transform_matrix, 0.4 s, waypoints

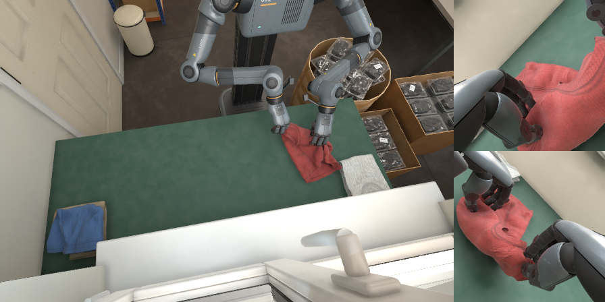R 478 -48 87, 0 0 -100, 98 20 0, 0, tips 18 44 121, 25 60 125, 6 58 125, -13 52 121. L 542 105 43, 7 0 -100, -97 25 -7, 26, tips 17 -24 124, 25 -68 124, 6 -65 125, -14 -65 121. Base. Camera 901 -366 974, -37 8 -93, 19 98 1
right matrix: -0.199 0.980 -0.001 0.478 0.980 0.199 -0.004 -0.048 -0.004 -0.002 -1.000 0.087; gripper: 0.000; thumb: 0.018 0.044 0.121; index: 0.025 0.060 0.125; middle: 0.006 0.058 0.125; ring: -0.013 0.052 0.121
left matrix: -0.249 -0.966 0.073 0.542 -0.968 0.249 -0.002 0.105 -0.016 -0.071 -0.997 0.043; gripper: 0.026; thumb: 0.017 -0.024 0.124; index: 0.025 -0.068 0.124; middle: 0.006 -0.065 0.125; ring: -0.014 -0.065 0.121
base: 0.000 0.000 0.000

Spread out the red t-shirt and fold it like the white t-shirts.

right thumb: 0.022 0.070 0.106; index: 0.023 0.037 0.115; middle: 0.006 0.048 0.120; ring: -0.013 0.053 0.121
left gripper: 0.014; thumb: 0.017 -0.032 0.124; index: 0.025 -0.063 0.125; middle: 0.006 -0.057 0.125; ring: -0.013 -0.055 0.121
